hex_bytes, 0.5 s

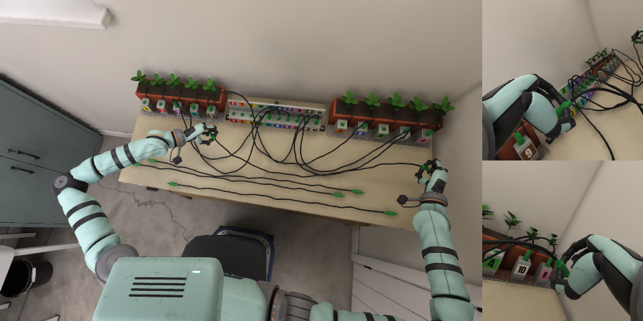R 508 811 197, 6 74 67, 55 -58 60, 3, tips 14 28 89, 17 48 91, 6 38 53. L -178 803 322, 63 77 -3, -60 47 -65, 2, tips 16 -28 90, 15 -49 92, 6 -37 53. Base. Camera 940, -10 96 28, 99 10 0

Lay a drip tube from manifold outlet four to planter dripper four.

B749F292C496AB9B70FFF8057E580E7FF81880D8008008008093AE93BBCCB9857DFFF800800800800800800800800800800800800
